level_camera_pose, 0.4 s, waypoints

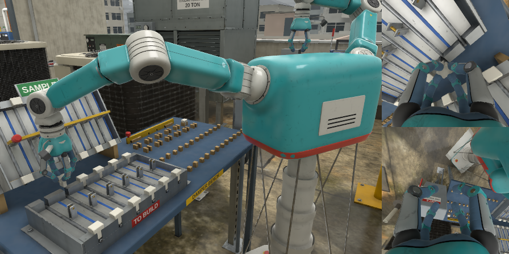R 467 91 1247, -1 100 0, -90 0 -43, 40, tips 0 -27 123, 26 0 123, 0 26 123, -26 0 123. L -369 386 681, -1 100 1, -56 0 -83, 21, tips 0 16 122, 14 0 121, 0 -18 122, -14 0 122. Base. Camera 488, 0 34 94, 100 1 0
R617523562499600500410500457040t500500500i500500500m500500500r500500500 L408597420499600501444500417021t500500500i500500500m500500500r500500500 B500500500

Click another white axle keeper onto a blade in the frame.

L408598420499600501444500417006t500465469i457500454m500546449r543500451
